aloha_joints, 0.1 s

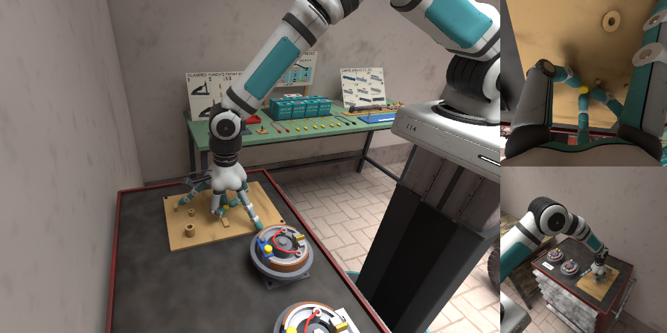R joints 19 54 88 0 38 118, 616 -185 5, 0 0 -100, -73 -68 0, 23, tips 0 -20 132, 112 -36 130, 11 16 133, -12 16 133, -108 -35 133. Torso joints 881. Base. Camera 811 324 476, -39 -76 -52, -90 43 5
[0.324, 0.944, 1.544, 0.003, 0.656, 2.062, 0.15, 0.000, -0.020, 0.132, 0.112, -0.036, 0.130, 0.011, 0.016, 0.133, -0.012, 0.016, 0.133, -0.108, -0.035, 0.133, 0.881, 0.000, 0.000, 0.000]

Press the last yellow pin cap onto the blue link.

[0.324, 0.947, 1.544, 0.004, 0.653, 2.062, 0.09, 0.000, -0.015, 0.132, 0.113, -0.037, 0.129, 0.008, 0.012, 0.133, -0.009, 0.012, 0.133, -0.112, -0.036, 0.129, 0.881, 0.000, 0.000, 0.000]
